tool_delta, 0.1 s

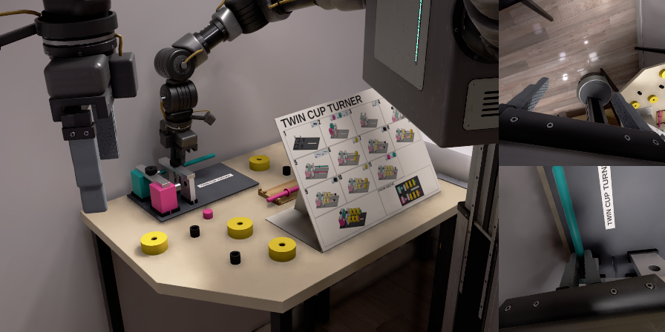R -213 607 1329, -12 98 17, 60 21 -77, 11. L -155 229 497, 0 100 0, -12 0 99, 110. Camera 668, -2 42 91, 100 4 0

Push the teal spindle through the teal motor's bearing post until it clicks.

R503500500500501501489 L500501500500500500500
